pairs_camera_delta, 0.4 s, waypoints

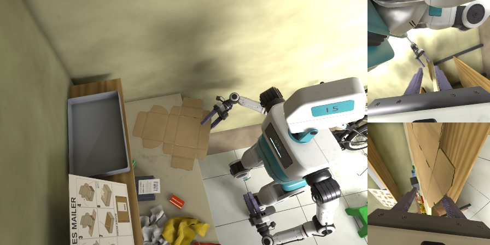R 138 26 1619, -71 70 -6, 42 49 77, 80. L 375 427 1503, -34 -85 41, -28 50 82, 40. Base. Camera 2235, 2 -47 -88

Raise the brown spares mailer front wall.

R: position x=+0 y=+0 z=+0 grip=-66
